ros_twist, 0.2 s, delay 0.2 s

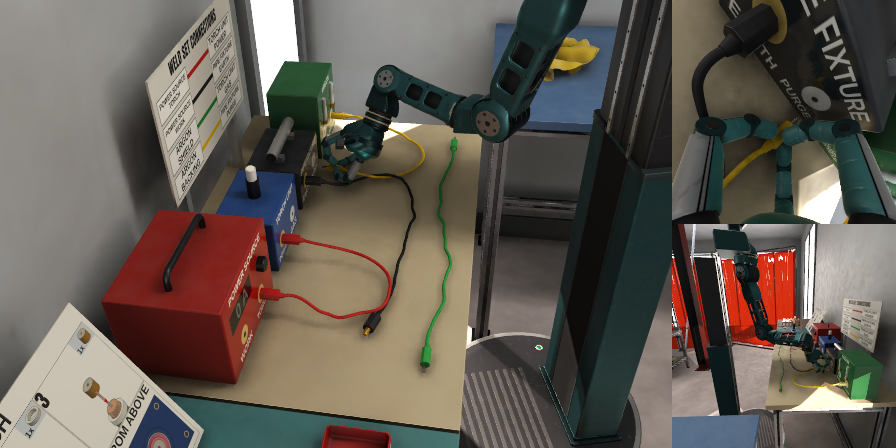R 461 -256 23, 61 -25 -75, 2 -94 33, 11, tips 0 -17 136, 6 4 131, -15 9 136. Base. Camera 543 1099 943, -5 -78 -62, -99 10 -5

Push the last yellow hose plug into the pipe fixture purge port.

twist: {linear: {x: 0.006, y: 0.025, z: 0.050}, angular: {x: -0.03, y: -0.15, z: 0.50}}
gripper: {position: 0.000}
thumb: {thumb_x: 0.000, thumb_y: 0.000, thumb_z: 0.000}
index: {index_x: 0.000, index_y: 0.000, index_z: 0.000}
middle: {middle_x: 0.000, middle_y: 0.000, middle_z: 0.000}
cmd_vel: {linear: {x: 0.000, y: 0.000}, angular: {z: 0.00}}
